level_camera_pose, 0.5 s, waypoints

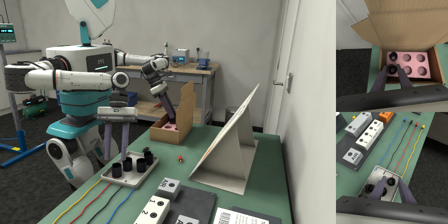R -175 401 679, -3 89 -45, -100 0 6, 43. L 25 402 1097, 45 88 -11, -24 0 -97, 34. Base. Camera 479, 0 33 94, 100 0 0
R456600420497589455400500506043 L506600524545588489476500403034 B500500500

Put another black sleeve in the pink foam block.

R456609420497589455400500506024 L507605524545588488476500403024
